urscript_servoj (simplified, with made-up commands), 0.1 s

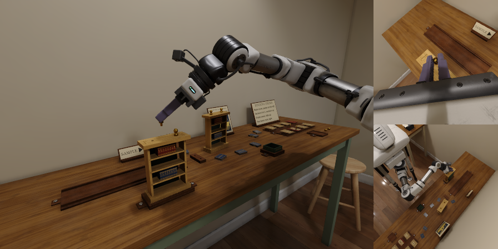R joints 32 105 -71 123 -102 61 48, 651 339 1047, 45 62 -64, 81 -58 1, 11. Torso joints 548. Base. Camera 222 537 1142, 82 -52 -25, -54 -84 -4
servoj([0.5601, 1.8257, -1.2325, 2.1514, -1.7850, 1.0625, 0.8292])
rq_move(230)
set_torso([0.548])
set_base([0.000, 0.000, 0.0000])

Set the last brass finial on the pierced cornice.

servoj([0.5151, 1.7982, -1.2792, 2.1699, -1.8270, 1.0270, 0.8236])
rq_move(255)
set_base([0.000, 0.000, 0.0001])
